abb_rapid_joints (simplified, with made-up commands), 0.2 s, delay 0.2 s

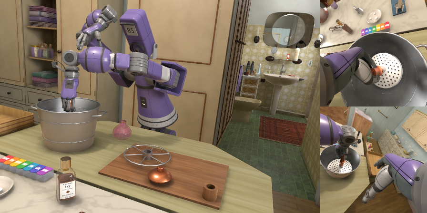R joints 158 42 -75 113 -76 115 -95, 344 -136 443, 0 0 -100, 97 -25 0, 96, tips 15 -12 123, 21 106 124, 4 106 125, -13 107 122. L joints 128 11 -103 64 100 -90 98, 565 10 183, -31 -33 -89, -61 -65 45, 27, tips 16 -25 124, 21 -66 124, 4 -69 124, -12 -65 122. Torso joints 475. Base. Camera 1160 1014 505, -76 -60 -25, -63 77 9
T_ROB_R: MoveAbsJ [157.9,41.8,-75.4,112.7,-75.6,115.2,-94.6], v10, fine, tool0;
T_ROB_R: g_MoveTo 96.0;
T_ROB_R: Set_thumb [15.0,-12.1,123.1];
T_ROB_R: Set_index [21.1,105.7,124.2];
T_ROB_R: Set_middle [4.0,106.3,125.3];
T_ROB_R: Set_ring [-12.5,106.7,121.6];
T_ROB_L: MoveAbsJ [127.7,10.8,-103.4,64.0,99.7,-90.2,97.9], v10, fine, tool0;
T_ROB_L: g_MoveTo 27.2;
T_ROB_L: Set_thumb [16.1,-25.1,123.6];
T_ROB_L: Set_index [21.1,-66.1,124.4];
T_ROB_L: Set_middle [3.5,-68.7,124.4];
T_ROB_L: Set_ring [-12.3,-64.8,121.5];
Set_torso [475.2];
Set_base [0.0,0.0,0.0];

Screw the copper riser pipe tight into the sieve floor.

T_ROB_R: MoveAbsJ [158.1,41.7,-75.4,112.4,-75.7,115.3,-94.8], v10, fine, tool0;
T_ROB_R: Set_thumb [14.9,-12.0,123.1];
T_ROB_L: MoveAbsJ [124.1,10.5,-98.3,60.0,98.4,-84.4,40.5], v150, fine, tool0;
T_ROB_L: g_MoveTo 12.4;
T_ROB_L: Set_thumb [15.2,-40.6,119.8];
T_ROB_L: Set_index [20.2,-60.4,123.3];
T_ROB_L: Set_middle [4.5,-63.7,123.4];
T_ROB_L: Set_ring [-12.4,-64.7,121.6];
Set_base [-0.2,0.0,0.0];
